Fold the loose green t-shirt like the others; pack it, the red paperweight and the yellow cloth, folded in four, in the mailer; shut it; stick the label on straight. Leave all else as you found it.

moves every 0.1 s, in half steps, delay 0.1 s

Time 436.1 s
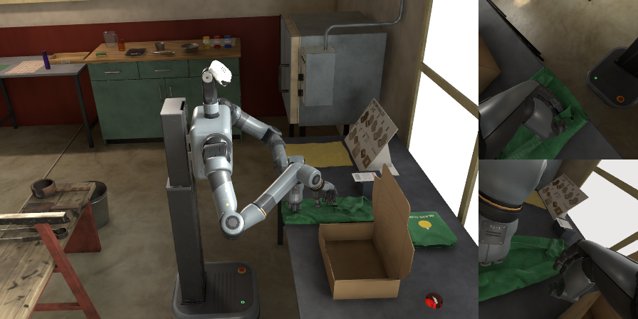C529 R574769639504600504574495567027t517525624i525568625m506569624r486568621e480751581 L546794676505584554508446584025t517475624i525432625m506433624r486433622e528746756

Lt500501500i500499500
Li500501500
Lt500499500
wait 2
L501500498494498499500
L500498496484498502500
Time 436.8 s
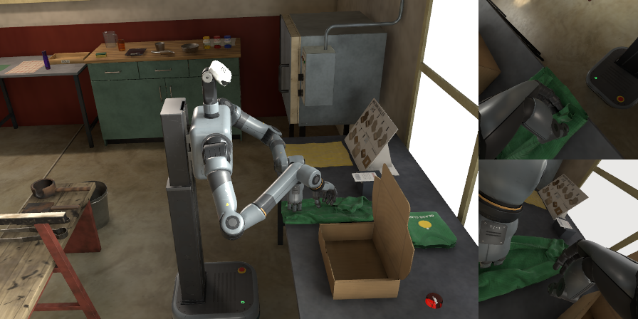C529 R574769639504600504574495567027t517525624i525568625m506569624r486568621e480751581 L546794676505584554508446584028t517475623i525431624m506431624r485431621e528746756

L501498494475498502500
L503498493466498502500
L504498491463498503500
L505498489463498503500
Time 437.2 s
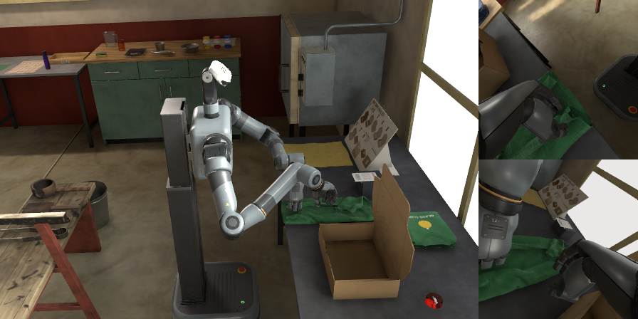C529 R574769639504600504574495567027t517525624i525568625m506569624r486568621e480751581 L547794674503592539507461592028t517475623i525431624m506431624r485431621e524749762

L507500485464498502500
L509500480464498502500
L511498474463498503500
L514492473466496502500
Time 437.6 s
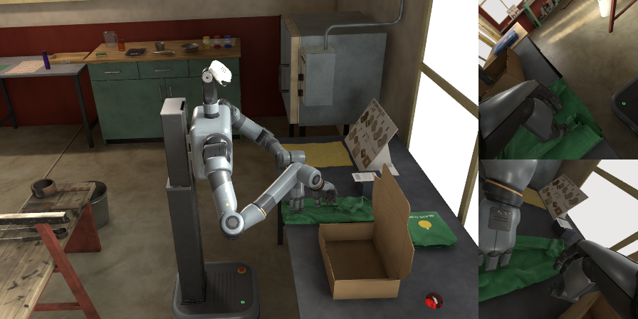C529 R574769639504600504574495567027t517525624i525568625m506569624r486568621e480751581 L548794670501599513506487599028t517475623i525431624m506431624r485431621e518754769

L515480481473494501500
L514470489485492500500
L515466505492488499500
L519468517496484500500
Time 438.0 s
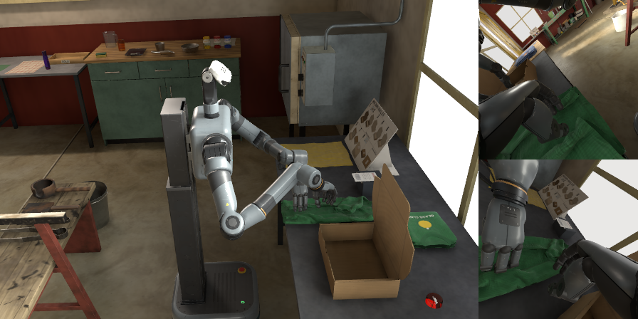C529 R574769639504600504574495567027t517525624i525568625m506569624r486568621e480751581 L551790665500600493502507600028t517475623i525431624m506431624r485431621e514757771

L519472526497478501500
L519476530500472500500
L520478533500470500500
L520478533500472500500
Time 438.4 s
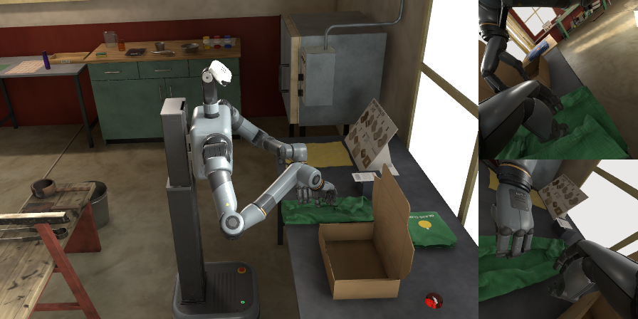C529 R574769639504600504574495567027t517525624i525568625m506569624r486568621e480751581 L556783671501600491483509598028t517475623i525431624m506431624r485431621e511757776

L519480535500474500500
L520480533500474500500
L523480532500474500500
L523482532500474500500
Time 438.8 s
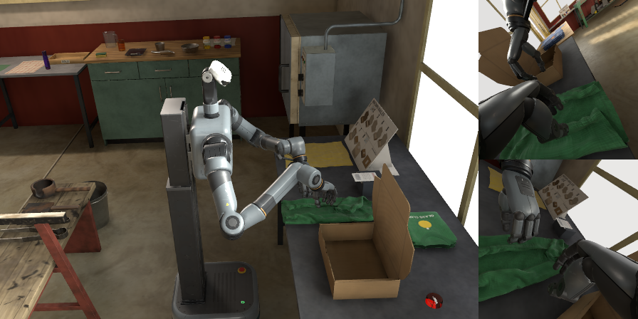C529 R574769639504600504574495567027t517525624i525568625m506569624r486568621e480751581 L560779677503600491466509593028t517475623i525431624m506431624r485431621e509757779

L526482531500474500500
L528484530502474501500
L533486530502474501500
L534488526502476501500
